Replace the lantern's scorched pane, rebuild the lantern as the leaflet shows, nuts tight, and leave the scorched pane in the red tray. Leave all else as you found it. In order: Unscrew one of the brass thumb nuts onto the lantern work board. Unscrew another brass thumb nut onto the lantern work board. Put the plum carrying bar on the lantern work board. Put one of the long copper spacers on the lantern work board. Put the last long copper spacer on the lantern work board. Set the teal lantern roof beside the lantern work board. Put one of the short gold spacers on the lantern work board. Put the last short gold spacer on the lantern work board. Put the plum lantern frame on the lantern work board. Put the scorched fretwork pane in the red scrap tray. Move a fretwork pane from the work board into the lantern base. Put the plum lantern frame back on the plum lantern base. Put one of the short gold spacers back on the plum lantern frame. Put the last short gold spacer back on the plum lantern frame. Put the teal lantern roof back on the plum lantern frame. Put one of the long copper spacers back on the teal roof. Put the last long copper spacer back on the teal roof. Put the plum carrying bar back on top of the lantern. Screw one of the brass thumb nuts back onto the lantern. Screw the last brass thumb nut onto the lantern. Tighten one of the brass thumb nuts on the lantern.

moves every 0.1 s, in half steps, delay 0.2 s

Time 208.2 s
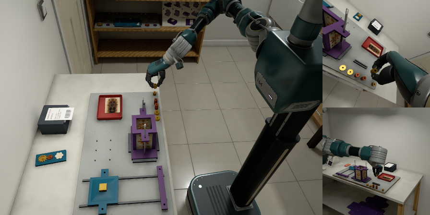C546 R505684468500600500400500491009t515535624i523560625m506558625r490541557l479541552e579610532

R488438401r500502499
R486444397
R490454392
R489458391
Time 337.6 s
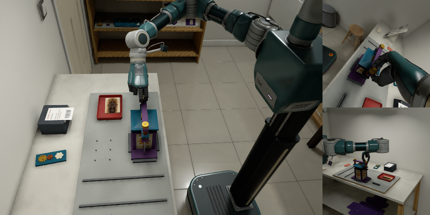C546 R492669430500600500491500400017t514530623i524564625m506561624r490541557l479540552e545606514

R506500497500570500500
R508500495500570500500e515494511
R508500495500568500500m500495498r500502499l500501499e511516511
R506500495500570500500e502522504
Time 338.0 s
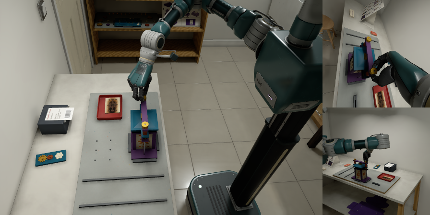C546 R493669430500600499444500417017t514530623i524563625m505560624r490541556l478541551e549598516

R505500493500574500500
R505500493502582502500
R505498493502590502500
R503498494500602502500
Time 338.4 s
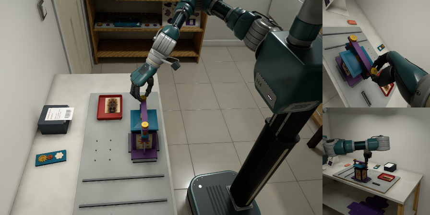C546 R493669430501600499410500455017t514530623i524563625m506561624r490543556l478542550e547601515

R503498492500614500500e427496427
R503498492502620500500e419494409
R501498492502620500500e424500403
R501500494502620500500e437512410
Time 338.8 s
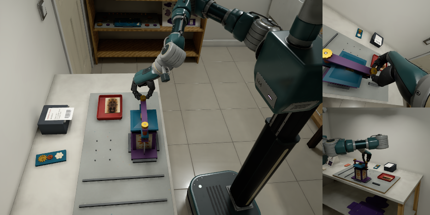C546 R493669430501600498404501529017t514530623i524563625m506561624r490543556l478542550e534601502

R503498494502614500500t506516495i498492497e447498409
R503498494502578500500
R502498496502534502500e487488471
hold
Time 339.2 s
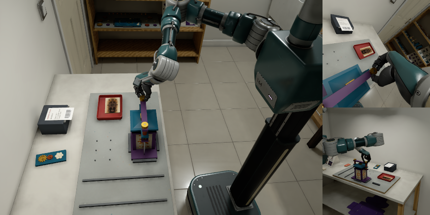C546 R493669429500600499448501585017t515530623i524564625m506561624r490543556l478542550e524601485

Rt504514496i498490497m500494497
R502498496
Rt502510497i499493498m500496498
R502498496500494500500t501503500i500498500m500499500
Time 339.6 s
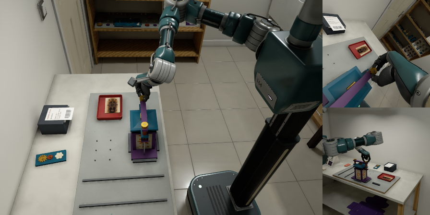C546 R493669429500600499451501587017t516530623i523564625m506560624r490543556l478542550e524600484

R502498496500480500500t500499500i500501500m500501500
R502498496498446500500t500499500i500501500m500501500
R502498496498414500500t500498500i500501500m500502500e536486565
R502498498498394502500t500499500
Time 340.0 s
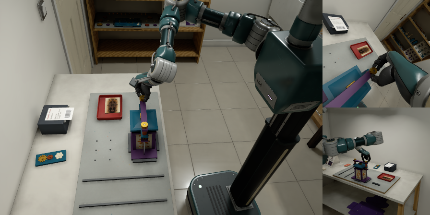C546 R493669429500600499437501578020t515529624i523567625m505562625r490543556l478542550e525600487

R502500498498386502500e565494592
R504500498500382500500
R504498500500382500500i500499500
R504498500498392502500e573504573
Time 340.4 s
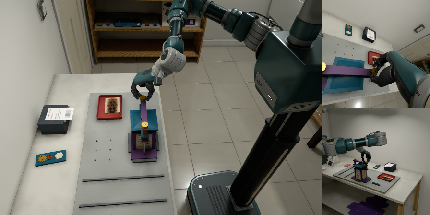C546 R493669429501600499401501512023t516528624i524567625m505564625r490543556l478542550e536598504

R504500500496402500500m500498499e557488549
R504500496498412500500
R502500496498422500500
R502500498498430500500
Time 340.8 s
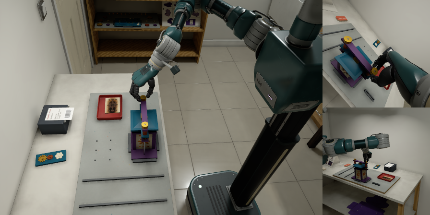C546 R493669430501600500413500451022t516528624i524566625m505564625r490543556l478542550e546597513

R502498500498434500500
R502498500498434500500e498522502
R502498498498430500500t500502500
R504500498498428500500t500502499
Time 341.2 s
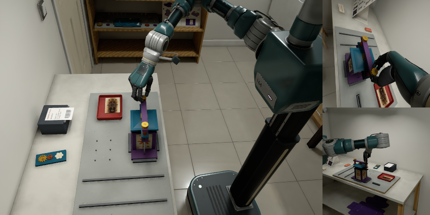C546 R493669429500600499451500413022t516527624i524566625m505563624r490543556l478542550e548597515

R504498496498420500500m501499500
R504498496498406502500t499501499
R504498496498394502500e445518449
R504498498498386500500
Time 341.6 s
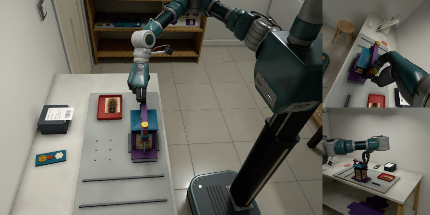C546 R492669429500600499504499400022t516528623i524566625m506563624r490543556l478542550e542603511

R504498498500382500500t499502500e430506416
R504500498500380500500
R502498498500380502500m499499500
R502498498500380502500e447498409
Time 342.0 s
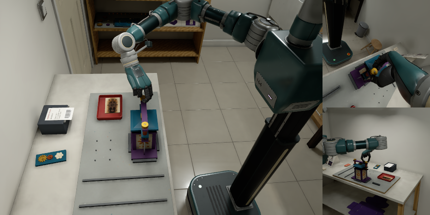C546 R493669429500600498575499434022t516527623i524566625m506563624r490543556l478542550e530605496

R504500500502382502500t499498501i500495500m500501501r500497511l501497509
R502498500502388502500t500503500i500497499m501499500r500497510e469486429
R502500500502406502500t501511497i499495498m501496498r500499505l501499505
R500498500502440502500t502518495i499492497m500492497r500500497l500501498
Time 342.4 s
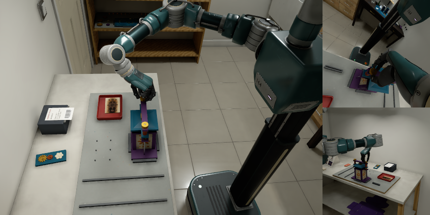C546 R493669429500600498600500509022t515527624i524564626m506563625r490540564l479539557e522605480

R500500502502488502500t501515495r500500497l501500497
R502498502502550502500t500510497i499492498m500495498r500500497l501500498
R502498502502596502500r500500497l501501498e516508545
R502500502502616500500t501512497m500494498l500500498
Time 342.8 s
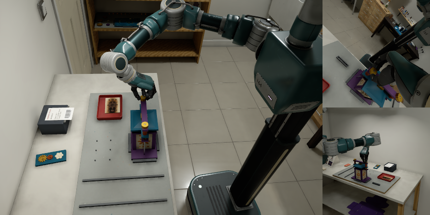C546 R493669429500600498598500521018t515530623i524564625m506562625r490540561l479539555e521605479

R502498500502620500500t502515496i499492498m499493498r500501497l500500498e537504575
R502500500502622500500t503516496m499493497l500500498
R504500500500622500500i499491498m499492497
R504500500500622500500t503517495r499501498l500501499
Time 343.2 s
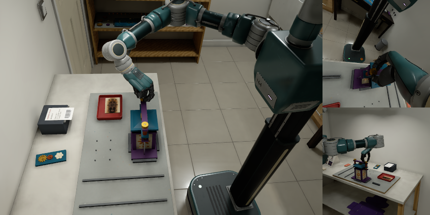C546 R493669429500600500583500444018t514529624i524563625m506562625r490541558l479540553e528606493

R504500500500620500500
R504500498500618500500e567472568
R504500498500612500500t504517495i498492497r500501499l500501499e559456555
R506500497500596500500
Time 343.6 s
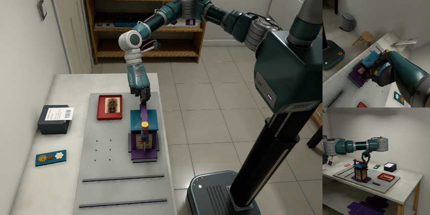C546 R492669429500600500515500401017t513529624i524562625m506561624r490542556l478541552e541604510

R506502497500580500500
R504502498500570500500
R506500497500568500500
R506500497500568502500e511496507
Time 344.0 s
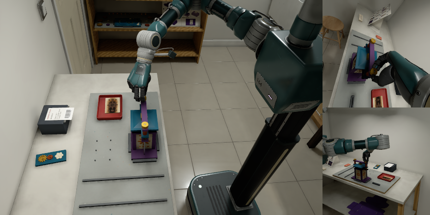C546 R492669430500600499457499410017t514529624i524563625m506561624r490543556l478542551e547598515

R506500495502568502500
R506500495502570500500
R506500495500578500500t505517495
R504500496500586502500
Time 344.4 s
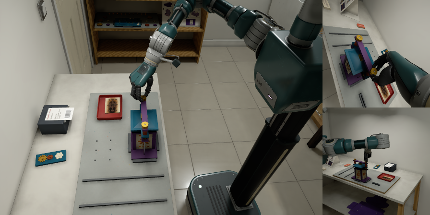C546 R493669430501600500421500439017t514529624i524563625m505561624r490543556l478542551e548597515

R504500496500598502500e452500458
R503500494500608500500
R503500494500616500500e426494417
R503500494502620500500
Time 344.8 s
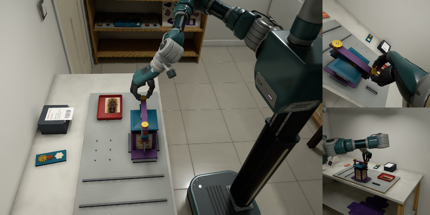C546 R493669430501600498400501500017t515529624i524563625m505561624r490543556l478542551e539598507

R501498494504620500500e430504400
R501498494502620500500
R503498494502596502500e461514433
R504498496502552502500
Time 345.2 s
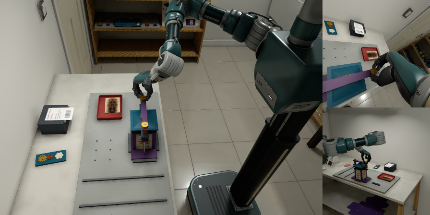C546 R493669429500600498433502574017t515529624i524563625m505561624r490543556l478542551e526599489

hold
hold
R502500496500494500500t502513496i499493498m500495498
R502500496500482500500t500504499i500498499m500498499
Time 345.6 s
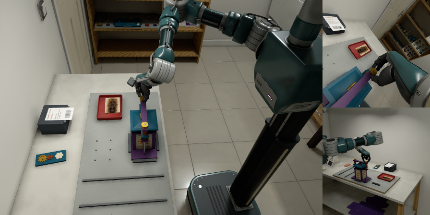C546 R493669429500600499451501587017t516530624i524563625m505561625r490543556l478542551e524600484

R502500496498450500500t500499500i500501500m500501500
R502500496498416500500t500498500i500501500m500501500e534484559
R502498498498394502500t500498500i500501500m500502500
R502498498498384502500t500498500i500501500
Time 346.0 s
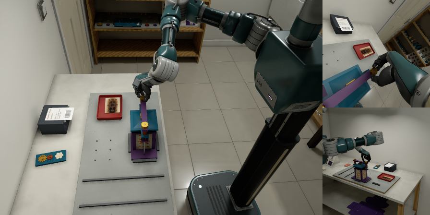C546 R493669429501600499426501568021t516528624i524565625m505563625r490543556l478542551e527599490

R504500498498382502500i500501500e575502595
R504500500500382500500
R504498498498392500500t500501500
R504498498498402500500t500501500e557494553
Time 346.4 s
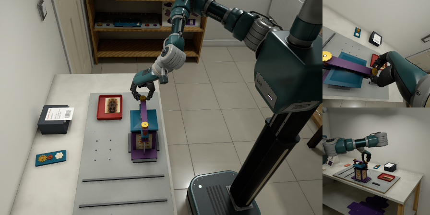C546 R493670429501600500400501493024t516526624i524566625m505565625r490543556l478542551e540598508

R504500498498412500500
R502498498498422500500e524486518
R502500498498430500500
R502498500498432500500m500498499
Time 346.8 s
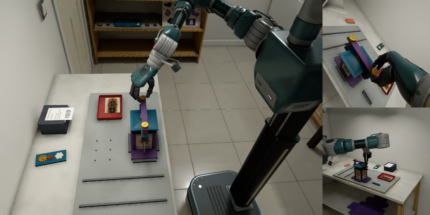C546 R493669429501600500424500436023t516527624i524566625m505565625r490543556l478542551e548596515

R502500500498432500500e500524504
R502500498498430500500
R504500498498430500500
R504498496498422500500
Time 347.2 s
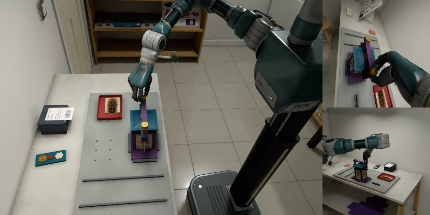C546 R492669430500600499461500408023t516527624i524566625m505564624r490543556l478542551e547599515

R504498498498408502500m501499500e461522468
R504498498498394500500
R504498496498386500500
R504498496498382500500m500499500e432512420
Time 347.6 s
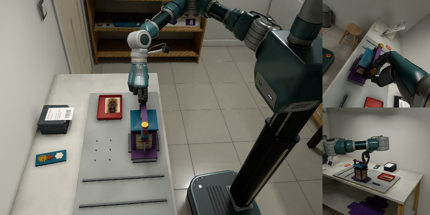C546 R492669429500600499521499402023t516527624i524566625m506564624r490543556l478542551e540603509

R502498498498380502500
R502498498500380502500e441498409
R504500498502382502500m499500500
R502498498502382502500t499499500i500497500m500498501r500498510l501497509e460492417
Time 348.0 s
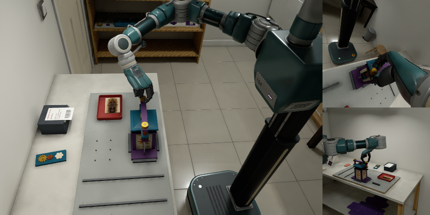C546 R493669429500600498586499449023t516527624i524566625m506563625r490543556l478542551e527605492

R502498500502388502500i500496500
R502498500502404502500i500496500
R502498500502436502500t500508498i499497499m500497498r500500502l500500501e487492465
R500498500502466502500t502520495i498492497m500492496r500500498l500501498
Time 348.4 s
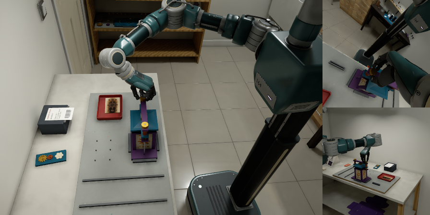C546 R493669429500600498597500523022t515526624i524564626m506562626r490540565l479538559e521604478

Rt502527491i498488495m500489494r500500497l501500497
R502500500t502520494i498490497m500491496r500500497l501501497
Rt501520494i498489497m500490496r500500497
Rr500500497l501500498
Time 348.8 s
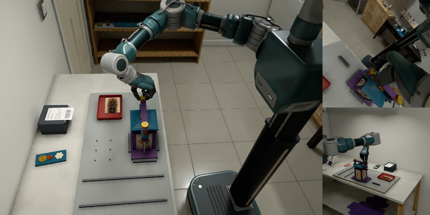C546 R493669429500600499593500537017t516530624i524563625m506561624r490540563l479539557e520603476

Rl500500498
R502498500500508500500t502523492i499488496m499489495r500500497l500500498
R502498500500520502500t502526490i498486495m499488494l500500498
R502500500500548502500t502527490m499487494r500501497l500501498
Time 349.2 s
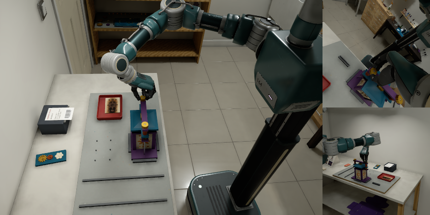C546 R493669429500600499594500535017t515530624i524563625m506561625r490540560l479540554e520603476

R504500500500580502500t502519494i498489497m500490496l500501498e518506542
R504500500500600500500t503520493
R504498500500606500500t504524491i498488496m501489495r500501499l500501499e533504567
R504500500498608500500t505526490i498487495m500488494
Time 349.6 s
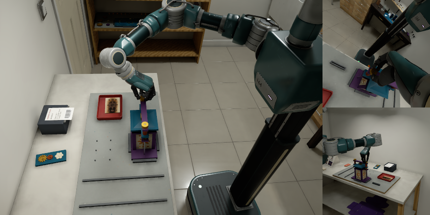C546 R493669429499600499599501488017t514529624i524562625m505561625r490541557l479540552e523605484

R504500500498608500500r499501499l500501499e550502582
R504500500498608500500t505525491i498488496r499501499
R504500500500608500500m500488495e560496577
R506500497500608500500
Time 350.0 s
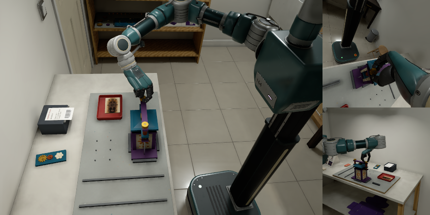C546 R492669429499600499565500424017t514530624i524562625m505561625r490542556l478542551e532605499

R506500497500608500500e565484566
R506500497498598500500t505523491i498489496m500489495
R506500497498586500500e541472534
R506502497500578500500t505522492
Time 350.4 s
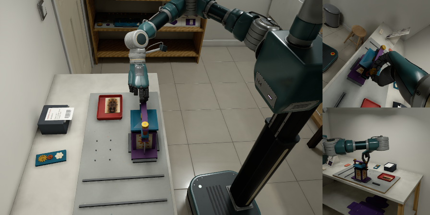C546 R492669430499600500505500400017t514530624i524562625m506561625r490543556l478542551e541603510

R506502497500572502500t505524492
R506502497500568500500t505525491i498488496m499488495
R506502497500566500500e511510509
R506502495500568500500e507536509
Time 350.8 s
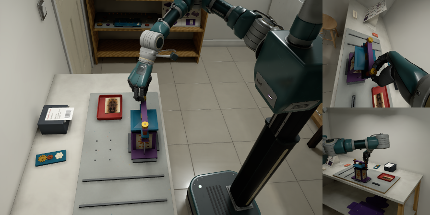C546 R492669430499600499449498414017t514529624i524562625m506561625r490543556l478542551e548597516

R506502495500576500500e501554506
R506500495500582502500t507525491e487550493
R504500496502592502500
R503500494500598500500
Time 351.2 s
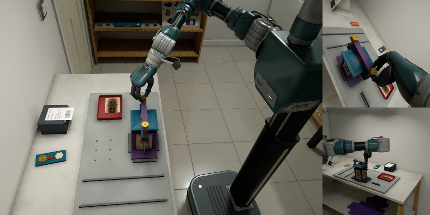C546 R493669430499600499413499450017t513530623i524562625m506561625r490543556l478542551e548605516

R503500494500586500500
R503500494500564502500t508524491i497489496
R504500496502550502500e462500463
R504498496502546500500
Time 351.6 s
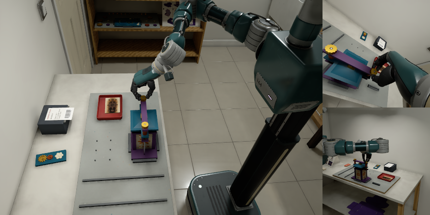C546 R493669430499600498400499506017t513530623i524562625m506561625r490543556l478542551e539608508

R501498494502546500500
R501500494500546500500t508525491e468496463
R501500494500544500500
R504498496500544500500
